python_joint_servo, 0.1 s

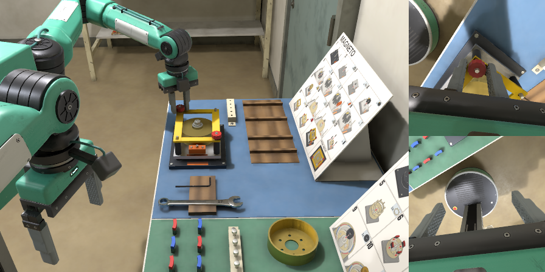R joints 108 40 -81 125 -66 99 -92, 403 -130 284, 0 0 -100, 0 -100 0, 110. L joints 79 112 -88 129 88 -81 152, 298 544 86, 0 1 -100, 70 71 1, 33. Torso joints 582. Base. Camera 730 -471 731, -27 78 -57, 95 31 -2
right.servo_j([1.893, 0.706, -1.410, 2.189, -1.151, 1.722, -1.606])
right.gripper.move(0.110)
left.servo_j([1.379, 1.959, -1.530, 2.249, 1.532, -1.416, 2.659])
left.gripper.move(0.033)
torso.move(0.582)
base.move(0.000, 0.000, 0.000)

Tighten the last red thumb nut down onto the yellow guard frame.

left.servo_j([1.365, 1.962, -1.518, 2.248, 1.538, -1.411, 2.437])
left.gripper.move(0.000)
